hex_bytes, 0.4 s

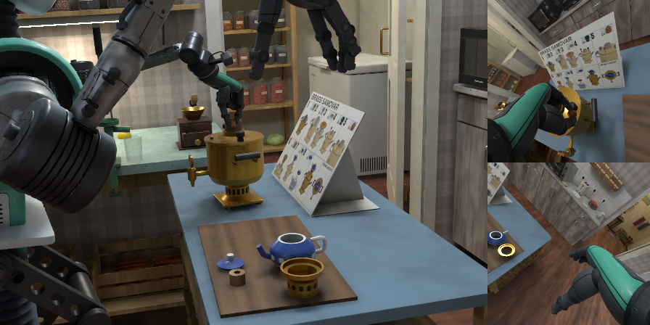R 65 79 752, 0 100 0, 91 -1 42, 96, tips 15 -12 123, 21 106 124, 4 106 125, -13 107 122, -28 104 102. L -47 287 1502, 1 100 0, -69 1 -72, 4, tips 15 -34 124, 16 -60 125, 7 -45 63, -10 -43 56, -22 -42 51. Base. Camera 546, -1 26 97, 100 5 0

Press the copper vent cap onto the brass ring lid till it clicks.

8008008008008008000008008008008008008008008008008008008008008008004327727898057F1593FFF800800800800800800800800800800800800800800800800800800
